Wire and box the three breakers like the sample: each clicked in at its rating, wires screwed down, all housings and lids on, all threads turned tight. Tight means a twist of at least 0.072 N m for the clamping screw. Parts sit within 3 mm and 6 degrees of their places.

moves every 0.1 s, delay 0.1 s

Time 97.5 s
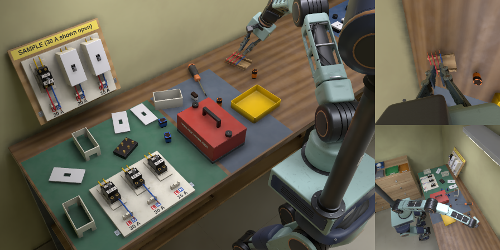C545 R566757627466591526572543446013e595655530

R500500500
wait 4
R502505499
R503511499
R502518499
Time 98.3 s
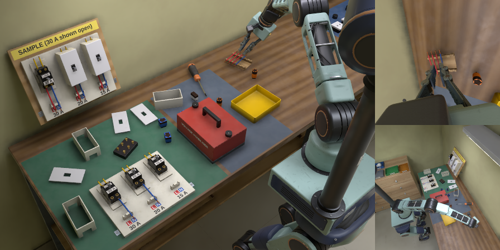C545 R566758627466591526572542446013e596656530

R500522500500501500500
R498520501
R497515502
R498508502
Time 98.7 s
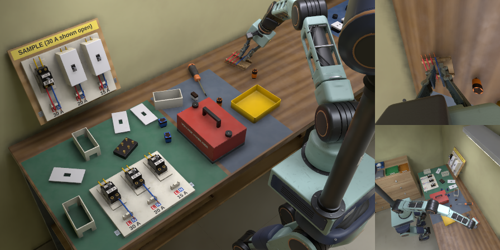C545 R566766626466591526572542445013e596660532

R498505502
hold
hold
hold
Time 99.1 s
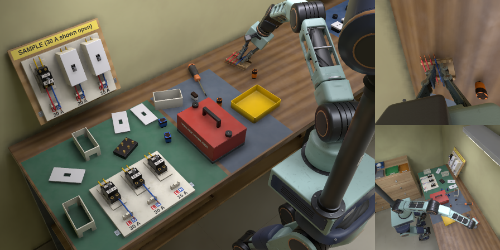C545 R566769627466591526572542445013e595663533

hold
hold
R500500500500500500487
hold
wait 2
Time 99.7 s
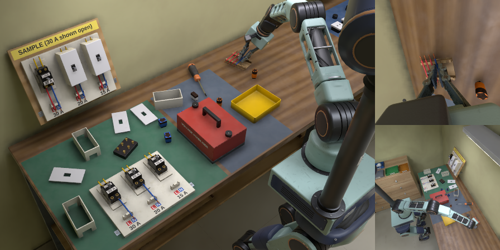C545 R566769627466591526572542445004e595662533

hold
hold
hold
hold
R500497500
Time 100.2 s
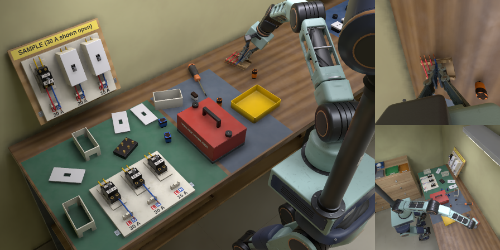C545 R566769627466591526572542445003e595662533

R500493500
R500485500
R500477500
R500466499
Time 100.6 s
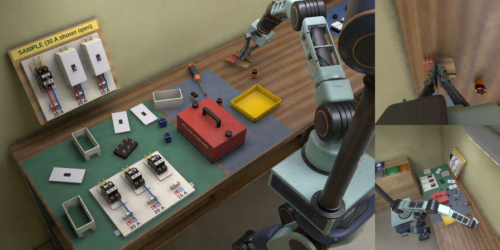C545 R566763627466590526572543445003e595659531

R499458497499499500500
R496454491499498499500
R492456482499496499500
R486462468498493498500
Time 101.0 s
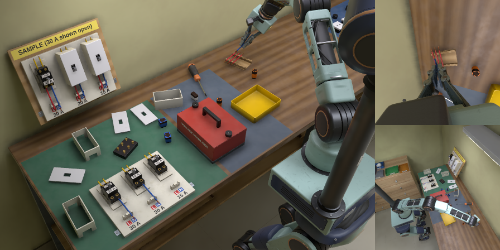C545 R564746624466591525573542446003e595650527

R481469457498490497500
R477477448497488497500
R475484442497487497500
R473492439497486496500
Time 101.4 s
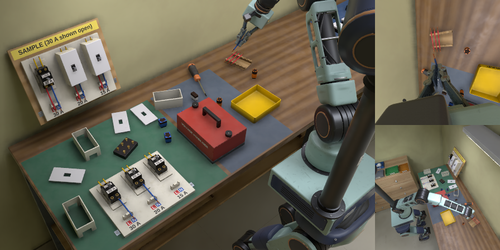C545 R556734605467593518582538457003e592634516

R473496438497486495500
R473499438497486495500
R473501438497486496500
R473501438498486496500
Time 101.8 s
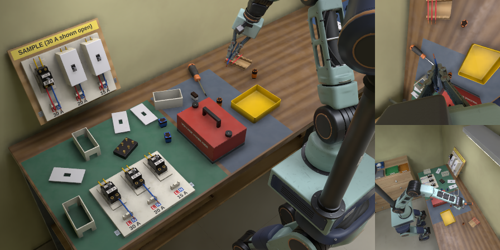C545 R545732578470595509591531474003e588621501

R473501437498485495500
R473500438499486495500
R473501438499486495500
R473501439499486495500
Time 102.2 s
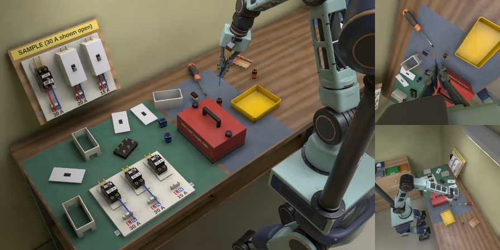C545 R532732548477597502597523496003e584613485

R474500440499486496500
R474500439499486496500
R474501438500486495500
R473501438500487495500
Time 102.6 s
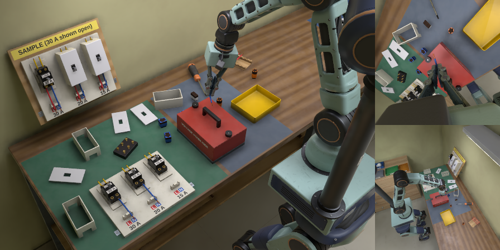C545 R522732524482598498597518514003e582610477

R473500439500487496500
R473500439500486496500
R474501439501486496500
R474504440501487496500
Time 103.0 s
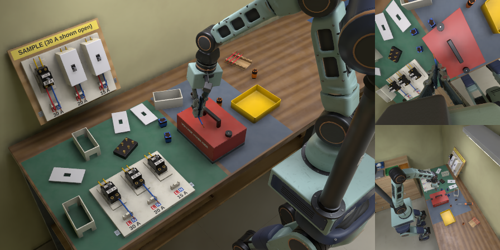C545 R509733494491600497593510536003e577609466

R474508441501487496500
R474513442501487496500
R475518444501487497500
R479524452501489498500
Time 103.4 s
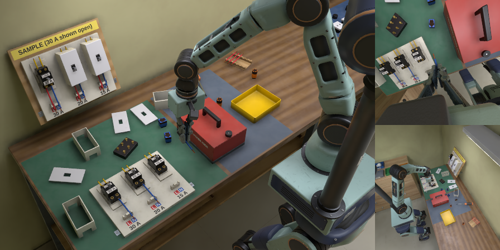C545 R498738469498600498584503554003e566612461

R484528463501492499500
R489532475501495500500
R494534487500497500500
R498531495
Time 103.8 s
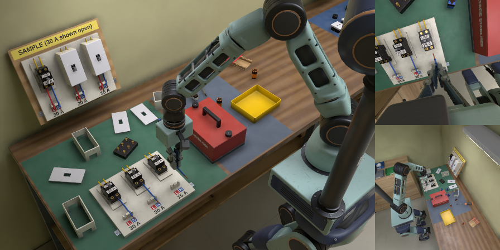C545 R493750457500600500579500561003e557617459

R500527499500499500500
R501520500
R500513500
hold
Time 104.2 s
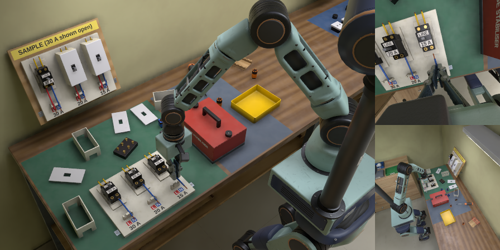C545 R492761456500600500578500562003e549623459

R500501501
hold
hold
hold
hold
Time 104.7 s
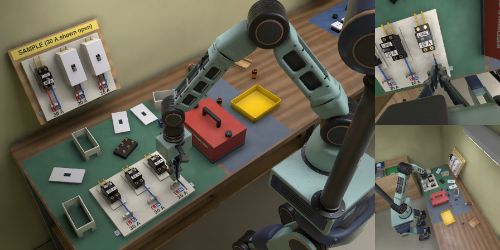C545 R492761457500600500579500562003e549624459

hold
R499503500
R498506501500501500500
R498509502
R498510502
R498507503
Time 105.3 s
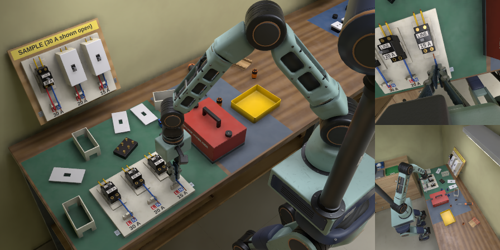C545 R492764457500600500579500561003e546626459

R497503504
R497501504
R498500503
R499500501
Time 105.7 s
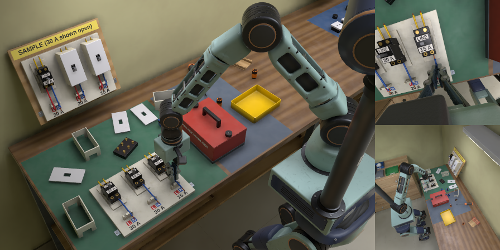C545 R491766459500600500579500561003e545627460

hold
hold
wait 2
R499500501
R498500502
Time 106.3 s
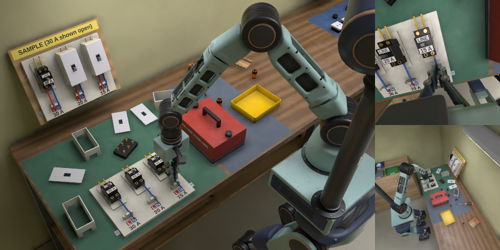C545 R490766459500600500579500561003e545627460

R497500504
R497500504
R497501504
R498501503
